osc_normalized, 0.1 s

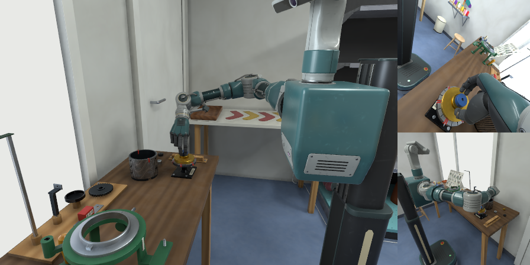R 455 -293 102, -1 5 -100, -9 99 5, 39, tips 15 19 125, 24 72 126, 6 73 126, -10 41 62, -22 40 56. Base. Camera 236 613 469, 16 -94 -29, -99 -17 0

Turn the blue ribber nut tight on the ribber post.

[0.002, -0.002, 0.003, 0.008, 0.004, 0.324, 0.21, 0.000, 0.000, 0.000, 0.000, 0.000, 0.000, 0.000, 0.000, 0.000, 0.000, 0.000, 0.000, 0.000, 0.000, 0.000, 0.000, 0.000, 0.000]
